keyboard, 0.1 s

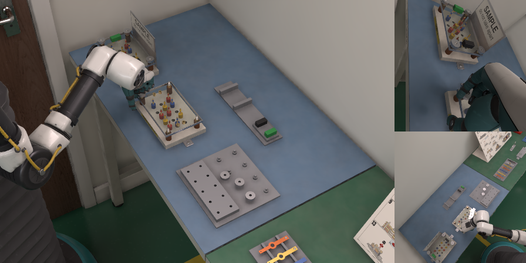R -178 1082 1112, 0 100 0, 8 0 100, 18, tips 15 23 124, 16 68 125, 6 44 74, -10 40 66, -21 39 59. Base. Camera 1145, 0 74 68, 100 1 0

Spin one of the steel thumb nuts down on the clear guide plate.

> d1 w3 z4
